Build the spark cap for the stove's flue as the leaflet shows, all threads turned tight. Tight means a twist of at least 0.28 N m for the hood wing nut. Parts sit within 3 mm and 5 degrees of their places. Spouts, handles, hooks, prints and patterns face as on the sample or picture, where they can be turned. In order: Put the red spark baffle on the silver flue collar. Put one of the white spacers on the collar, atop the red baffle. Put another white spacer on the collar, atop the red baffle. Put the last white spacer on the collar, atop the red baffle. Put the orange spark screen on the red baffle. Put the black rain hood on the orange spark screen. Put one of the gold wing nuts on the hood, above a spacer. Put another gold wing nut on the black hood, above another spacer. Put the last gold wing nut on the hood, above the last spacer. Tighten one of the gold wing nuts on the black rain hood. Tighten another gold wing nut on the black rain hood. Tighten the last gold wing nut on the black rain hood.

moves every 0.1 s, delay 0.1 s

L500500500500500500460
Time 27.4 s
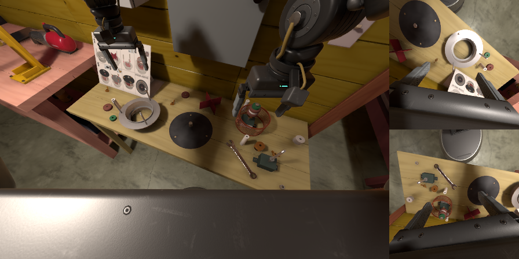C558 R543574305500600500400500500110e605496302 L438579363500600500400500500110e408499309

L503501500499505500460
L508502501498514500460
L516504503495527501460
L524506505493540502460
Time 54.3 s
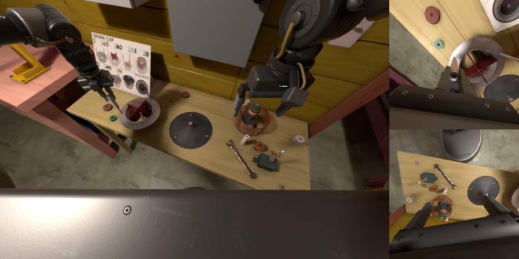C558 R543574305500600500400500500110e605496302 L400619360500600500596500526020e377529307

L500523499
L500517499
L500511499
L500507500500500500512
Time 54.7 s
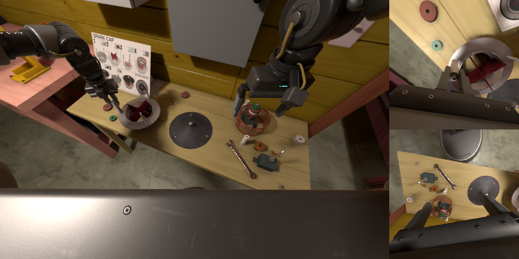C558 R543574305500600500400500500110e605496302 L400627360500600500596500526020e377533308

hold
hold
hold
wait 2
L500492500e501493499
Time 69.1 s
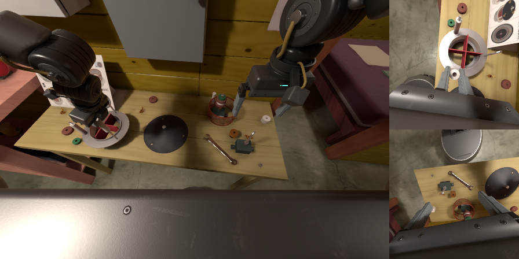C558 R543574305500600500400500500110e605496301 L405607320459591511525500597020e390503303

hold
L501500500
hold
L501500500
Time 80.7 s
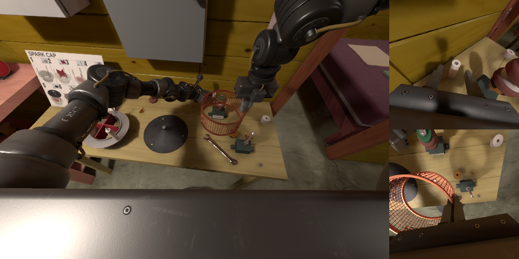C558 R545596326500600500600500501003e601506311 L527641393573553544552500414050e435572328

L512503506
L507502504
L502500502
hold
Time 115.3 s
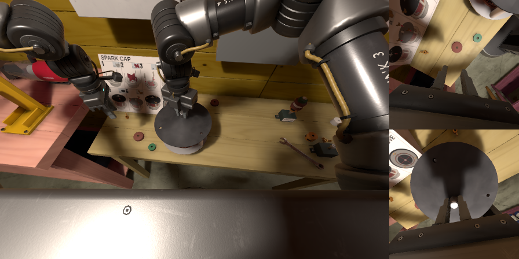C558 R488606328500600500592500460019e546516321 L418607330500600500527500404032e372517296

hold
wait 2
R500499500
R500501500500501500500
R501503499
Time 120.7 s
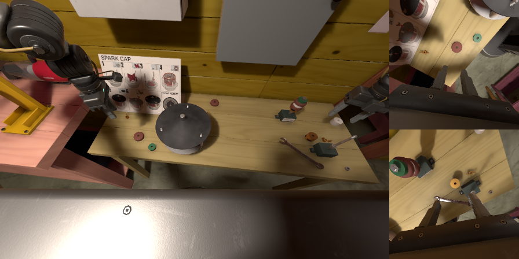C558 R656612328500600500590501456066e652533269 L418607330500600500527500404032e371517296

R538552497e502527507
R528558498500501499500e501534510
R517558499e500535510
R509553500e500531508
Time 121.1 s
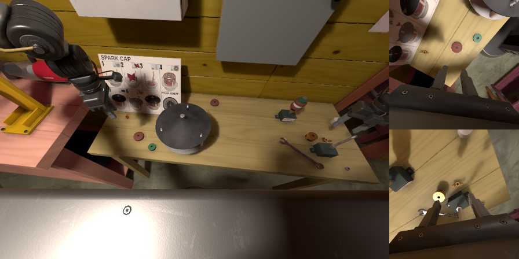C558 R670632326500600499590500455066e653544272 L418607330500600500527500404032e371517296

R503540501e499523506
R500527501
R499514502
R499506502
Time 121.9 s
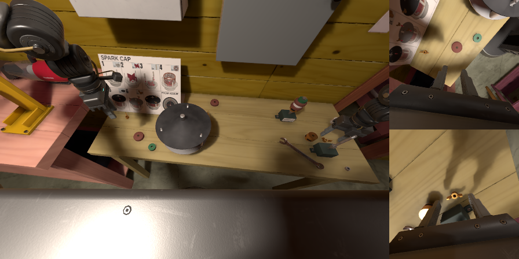C558 R672648326500600500589500455066e652551274 L418607330500600500527500404032e371517296

R500506500
R500512500
R500518499
R500519499
R500515499
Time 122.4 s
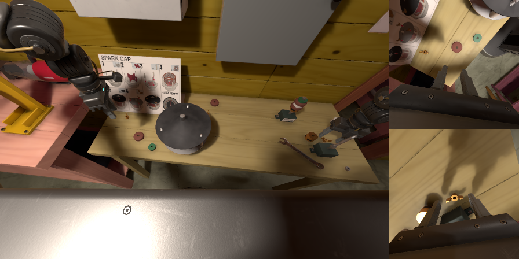C558 R672653326500600500589500455066e651554276 L418607330500600500527500404032e371517296

R500509500
R500504500
hold
hold
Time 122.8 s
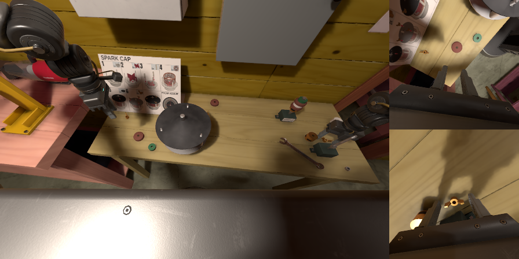C558 R672656326500600500589500455066e651555277 L418607330500600500527500404032e371517296

R500500500500500500460
R500500500500500500460
R500500500500500500460
R500500500500500500460
R500500500500500500460
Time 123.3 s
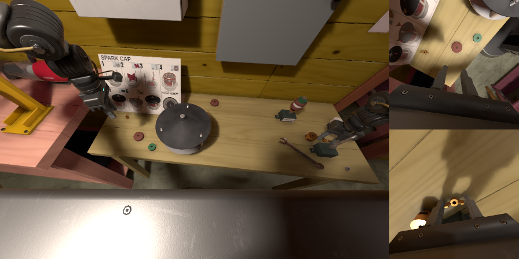C558 R672656326500600500589500455041e651555277 L418607330500600500527500404032e371517296

R500500500500500500490
R500500500500500500490
R500500500500500500490
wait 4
R500491499
R499481499
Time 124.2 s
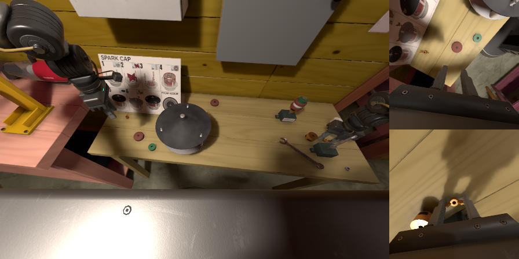C558 R672656326500600500589500455040e651555276 L418607330500600500527500404032e371517296

R498467500
R497455500
R493445500500499501500
R487443500
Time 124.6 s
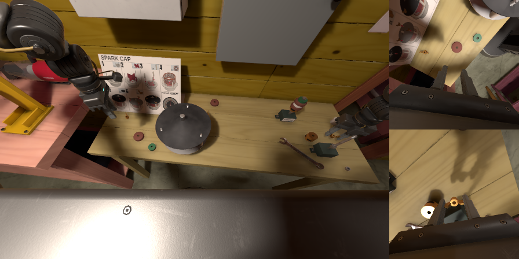C558 R670639326500600500590500456040e653548271 L418607330500600500527500404032e371517296

R480444500499498500500
R471447501498497500500e500476494
R460456501498495501500e497471499
R450467501498495501500e495471502
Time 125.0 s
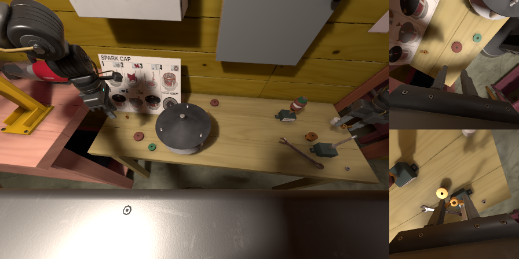C558 R660619326500600500591500459040e654539268 L418607330500600500527500404032e371517296

R443480499498494501500e495479504
R439488499498494501500
R439495498498494501500
R439497497498494501500
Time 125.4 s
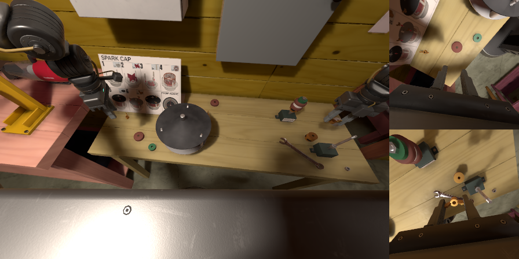C558 R637613326500600497594499467040e652533271 L418607330500600500527500404032e371517296

R438498496499494501500
R437498495499494501500e488488520
R437498493500494501500
R438498492500495501500
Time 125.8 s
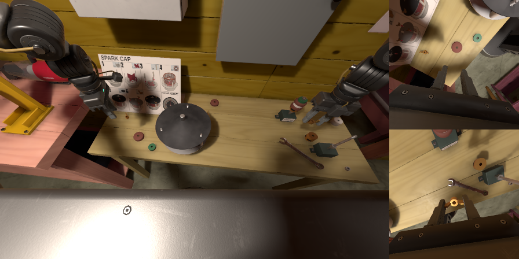C558 R613612324500600497597499475040e647529278 L418607330500600500527500404032e371517296

R438498491500495501500
R438499490500495501500e476487532
R437499490500495501500e472485534
R437500489501495501500e465487537
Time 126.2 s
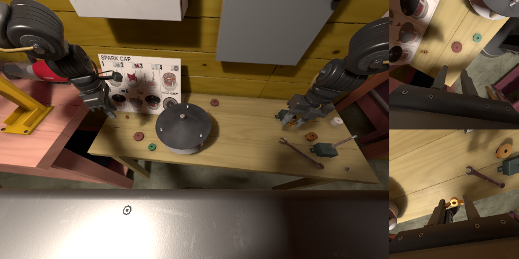C558 R590611320500600498598499481040e638524290 L418607330500600500527500404032e371517296

R437500489501495501500e461487538
R437499490501495501500
R438499490500495501500
R438499491500495501500
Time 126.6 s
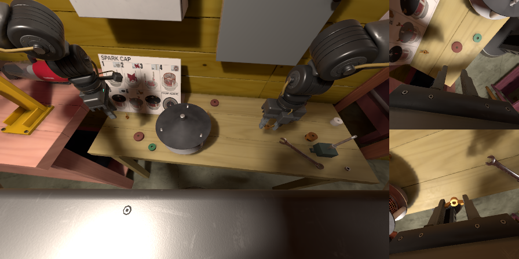C558 R566611316500600499599500488040e621519305 L418607330500600500527500404032e371517296

R438499491500495500500e441489534
R439498492500495500500e438489529
R439498492500494500500e438491525
R438498493500494501500e437494520
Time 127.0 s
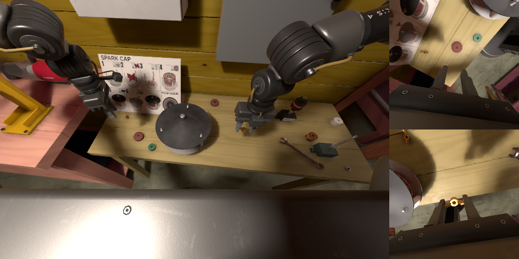C558 R542610313501600499600499495040e596515317 L418607330500600500527500404032e372517296

R439499494500495501500
R439500494500495501500
R443503494501495500500
R449505495501495500500
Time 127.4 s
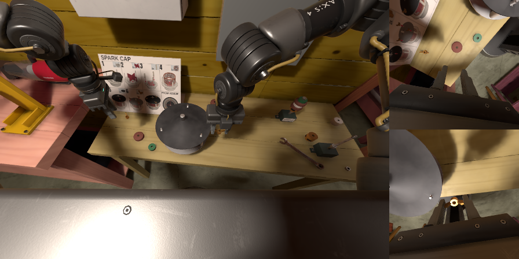C558 R518610310500600500600500502040e572514323 L418607330500600500527500404032e372517296

R463509496
R478511498500498501500
R491509499
R498504500
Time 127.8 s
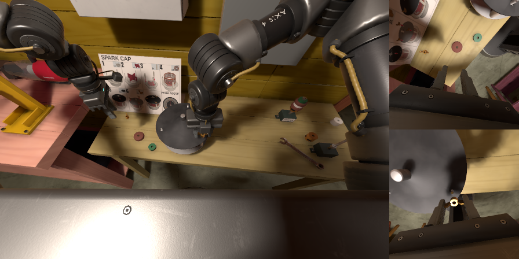C558 R507614309500600500600500506040e560518324 L418607330500600500527500404032e372517296

R500502500
hold
hold
hold
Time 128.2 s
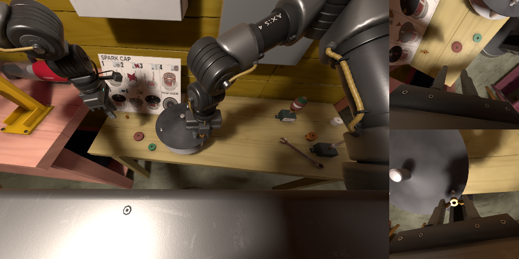C558 R507615309500600500600500506040e560518324 L418607330500600500527500404032e372517296

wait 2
R500500502
R500500504
R500501505
R501502505
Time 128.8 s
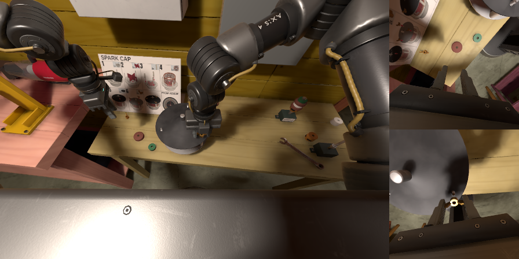C558 R507615311500600500600500506040e560518324 L418607330500600500527500404032e372517296

R501502505
R500502505e500499500
R500503504e499499500
R500504503
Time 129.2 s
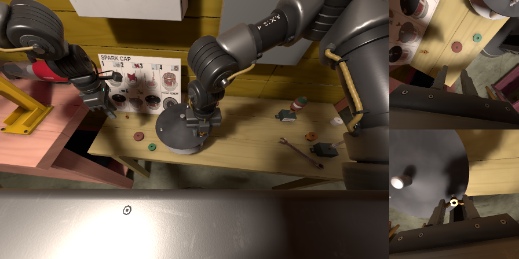C558 R507616312500600500600500506040e560519324 L418607330500600500527500404032e371517296

R499505501
R499505500
R500505500
R500505500
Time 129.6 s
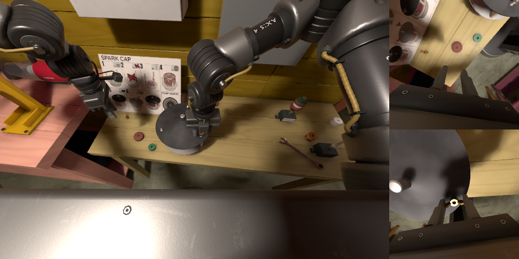C558 R507618313500600500600500506040e560520325 L418607330500600500527500404032e371517296

hold
hold
hold
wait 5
R500500500500521500500
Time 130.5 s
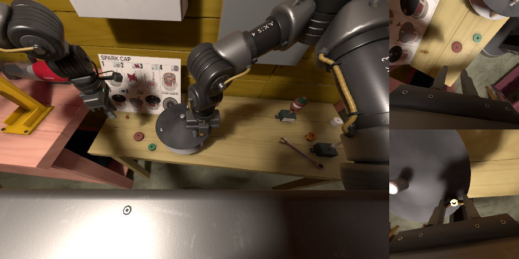C558 R507619313500600500600500506040e560521325 L418607330500600500527500404032e371517296

R500500500500542500500
R500500500500554500500
R500500500500555500500
R500500500500555501500e502503501
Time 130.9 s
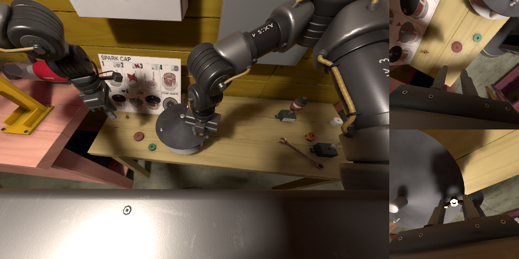C558 R507619313500600500588500453040e560524326 L418607330500600500527500404032e371517296

R499500500500555500500
R499500500500556500500
R499499500500555501500
R499499500500555500500
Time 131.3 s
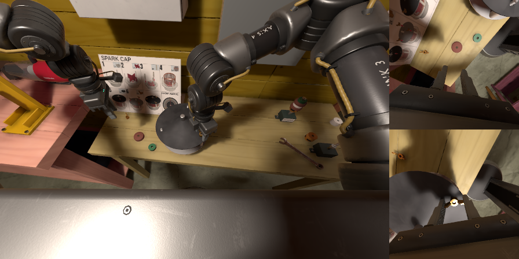C558 R507619313500600500533500405040e561526327 L418607330500600500527500404032e371517296

R499499500500556500500e501503501
R499499500500556500500e500492498
R500499501500552500510e497489496
R500499501501534500509
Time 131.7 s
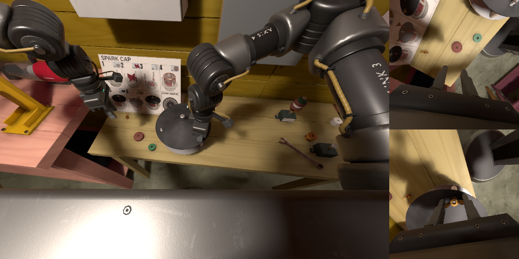C558 R507619313500600500459500409040e560524326 L418607330500600500527500404032e371517296

R500499501500515500500
hold
R500500500500500500500
hold
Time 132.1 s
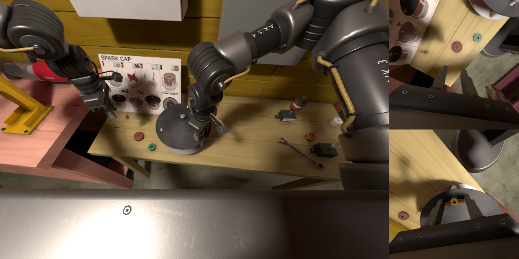C558 R507619313500600500440500420049e561524326 L418607330500600500527500404032e372517296

R500500499
hold
hold
R500492500
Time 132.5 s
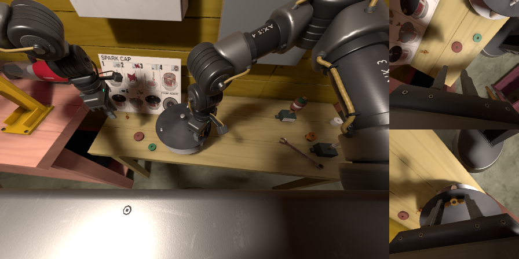C558 R507619313500600500440500420049e561524326 L418607330500600500527500404032e372517296

R501484500500500500496
R502474501500498500500
R504470504500495500500
R509474512500487500500
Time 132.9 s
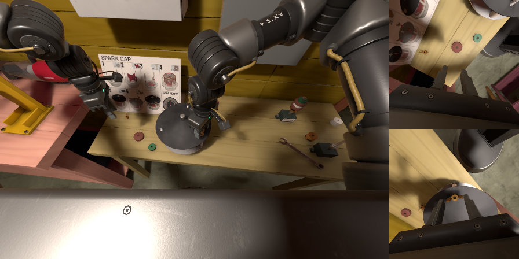C558 R508610314500600500443500418045e563517324 L418607330500600500527500404032e372517296

R515484520500478500500
R522499531500468499500e522496498
R528510539499462499500e523503500
R531519545499462498500e519508502
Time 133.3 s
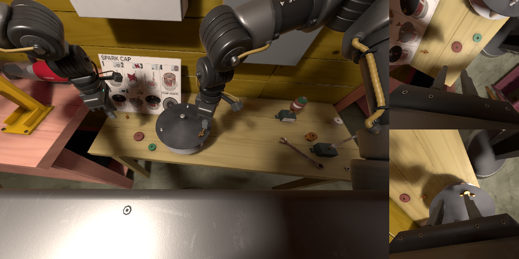C558 R515608325501600500478500402045e571515323 L418607330500600500527500404032e371517296

R531524547500465497500
R526528547501470497500
R519532547501473497500
R507538546501470499500
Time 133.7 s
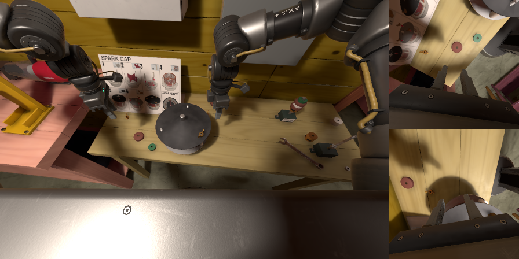C558 R525618343504600500520499402045e574521325 L418607330500600500527500404032e371517296

R497543545501464500500
R487545543500459502500e470529509
R482544539500459503500e467533508
R482540532499464503500e471536506
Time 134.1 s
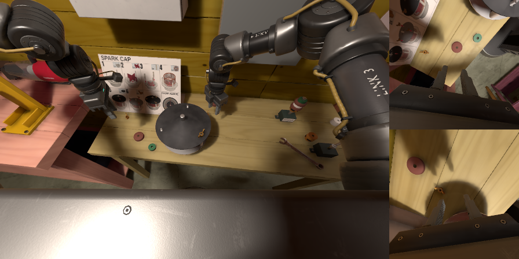C558 R522636360502600501566499425045e564533329 L418607330500600500527500404032e372517296

R485536525499471502500e475537504
R490528516500481501500e485534503
R494520509501489501500e491523501
R497512503
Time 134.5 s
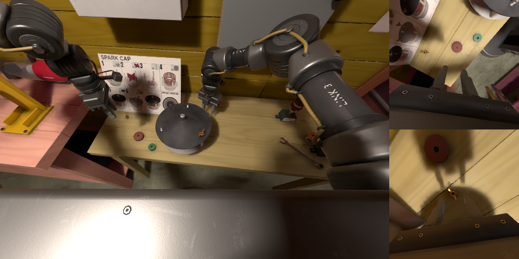C558 R518647367500600500585500447045e557546330 L418607330500600500527500404032e372517296

R499506500
R499502499500500500500
hold
R500500500
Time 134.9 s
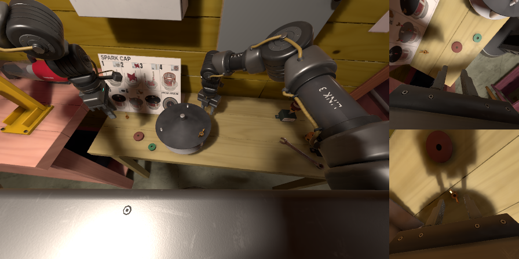C558 R518648368500600500586500448045e557547330 L418607330500600500527500404032e372516296

hold
hold
R500505500
R501512500e500512501
R501517500e501520500
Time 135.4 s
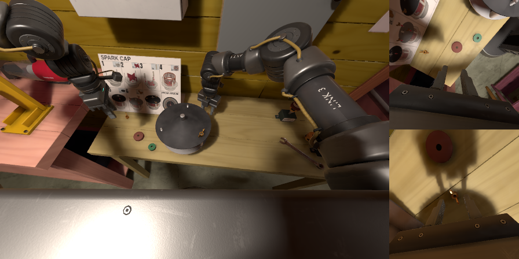C558 R518650368500600500586500448045e557549330 L418607330500600500527500404032e372517296

R501518501
R501514500500501500500
R500509500
hold
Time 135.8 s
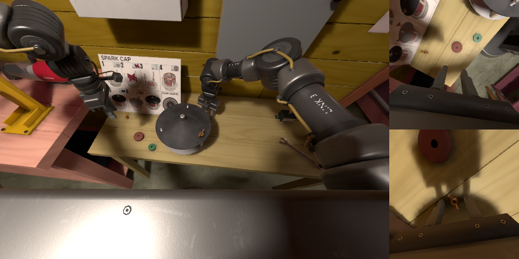C558 R518656368500600500585500448045e556555330 L418607330500600500527500404032e371517296

hold
hold
R500500500500500500460
R500500500500500500460
R500500499500500500460
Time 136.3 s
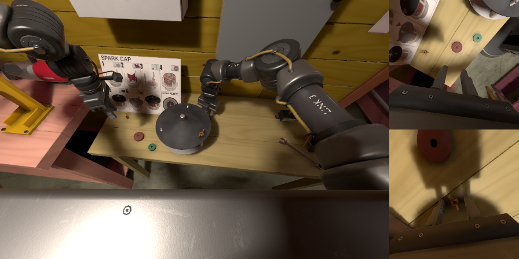C558 R518657368500600500585500448030e556555330 L418607330500600500527500404032e371517296

R500500499500500500470
hold
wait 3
R500491500
R501481499
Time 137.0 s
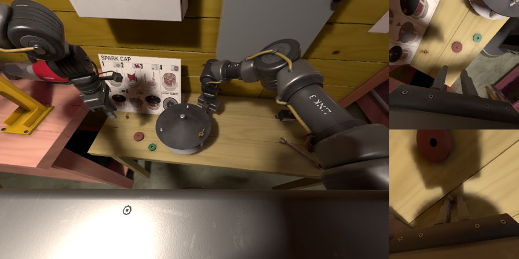C558 R518657368500600500585500448015e556555330 L418607330500600500527500404032e372517296

R504466496501502500500
R509457490501506499500
R518455479502512498500
R525460469502517497500
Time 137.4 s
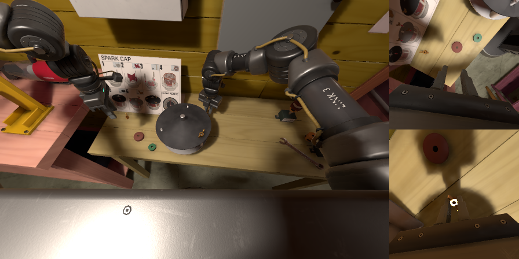C558 R521643365501600502582500443015e565543330 L418607330500600500527500404032e372517296

R525467465503518497500e536473495
R520471467502516497500e527475494
R505469476502510497500e510474494
R489465486e492473495
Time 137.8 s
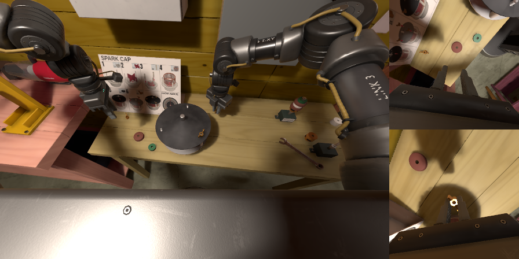C558 R529630353505600505568501427015e576533328 L418607330500600500527500404032e371517296

R472460497500496498500e472464493
R461459504500490499500e461464492
R453460508500487500500e456469491
R449464507499487501500e455478491
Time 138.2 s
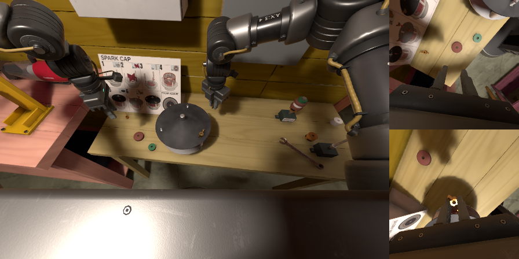C558 R518614352506600506573500431015e563520325 L418607330500600500527500404032e372517296

R447474502497487502500e455487491
R449486496496489503500
R456502493496491504500
R465515492496494503500
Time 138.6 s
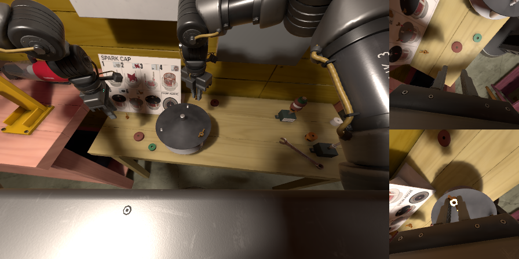C558 R498605352503600503583500444015e547517322 L418607330500600500527500404032e372517296

R479523494497496502500
R490523497
R498516499
R500507500
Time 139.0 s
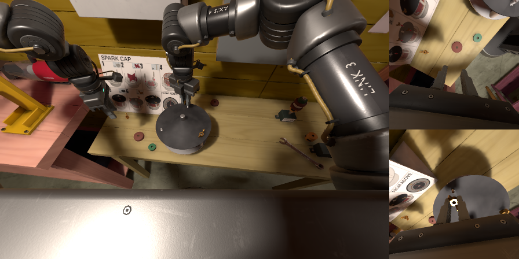C558 R490614350501600500585499448015e542524323 L418607330500600500527500404032e372517296

R500502500
hold
hold
hold
R501500501
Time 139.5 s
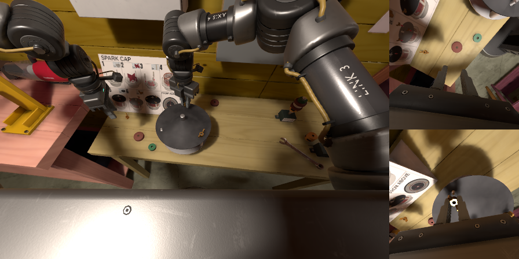C558 R490615350500600500585500448015e542524323 L418607330500600500527500404032e372517296

R503500502
R504501504
R504502505
R503503505
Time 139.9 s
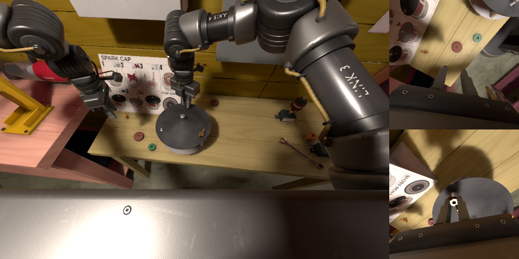C558 R491615351500600500585500448015e542525324 L418607330500600500527500404032e372517296

R503504503
R502505502
R501505501
R500505500
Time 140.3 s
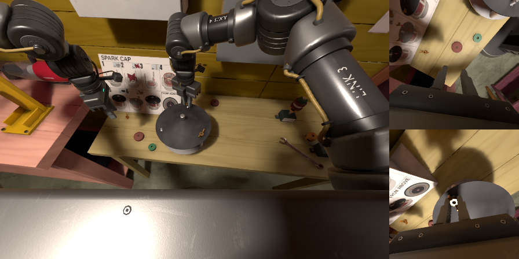C558 R492617352500600500585500448015e542526324 L418607330500600500527500404032e372517296

R500505500
R500504500
R500502500
hold
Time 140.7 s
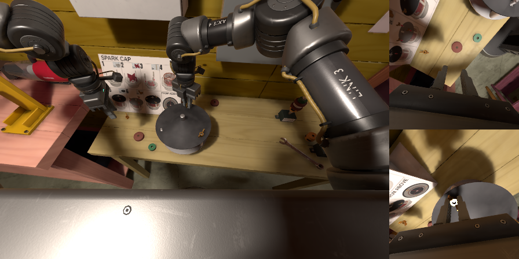C558 R491619352500600500585500448015e542527324 L418607330500600500527500404032e371517296

hold
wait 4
R500500500500521500500
R500500500500542500500
R500500500500555500500e505509503
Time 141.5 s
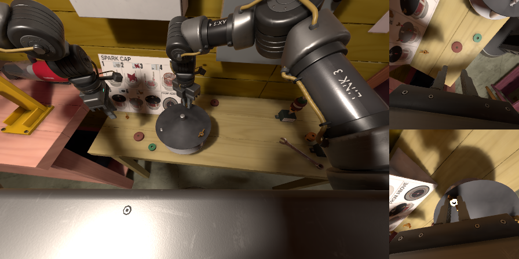C558 R491619352500600500569500428015e543529325 L418607330500600500527500404032e372517296

R501499500500556500500e504505502
R501499500500556500500e501500500
R501499499500555500500e501499500
R501499499500556500500e500499500
